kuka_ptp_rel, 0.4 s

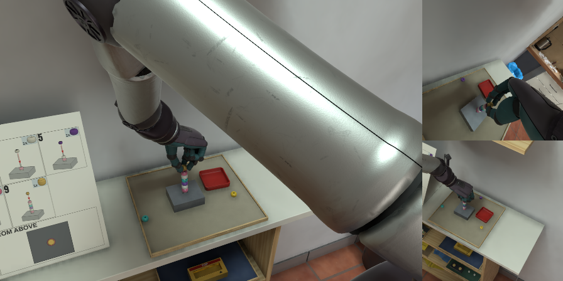R joints -25 64 -30 82 -17 37 102, 618 -60 118, 0 0 -100, 22 -98 0, 6, tips 15 36 124, 24 56 125, 6 57 124, -10 41 58, -21 40 52. Torso joints 810. Camera 70 244 630, 67 -47 -57, -56 -83 2

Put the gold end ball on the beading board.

PTP_REL {A1 6.72, A2 -5.03, A3 0.88, A4 12.82, A5 -21.36, A6 -38.76, A7 -23.09}
GRIP(0.0)
SET_thumb({thumb_x 1.7, thumb_y 3.4, thumb_z -1.0})
SET_index({index_x -1.1, index_y -1.1, index_z -0.6})
SET_middle({middle_x 0.0, middle_y -1.2, middle_z -0.8})
SET_ring({ring_x 0.3, ring_y 0.9, ring_z -1.1})
